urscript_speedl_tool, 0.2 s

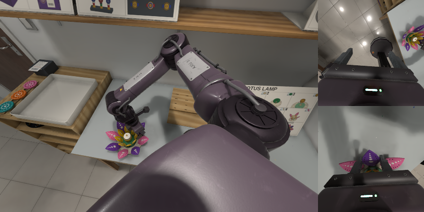R -105 648 315, 19 97 14, 58 0 -81, 50. L -460 295 -8, 0 100 0, 71 0 71, 110. Base. Head -45 54. Camera 716, 0 81 59, 100 0 0

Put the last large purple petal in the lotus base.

speedl(in_tool([-0.006, 0.000, 0.023, 0.00, 0.00, -0.02]), a=5) # right
rq_move(161) # right
speedl(in_tool([0.000, 0.000, 0.000, 0.00, 0.00, 0.00]), a=5) # left
rq_move(0) # left
set_base([0.000, 0.000, 0.00])
set_head([0.00, 0.00])
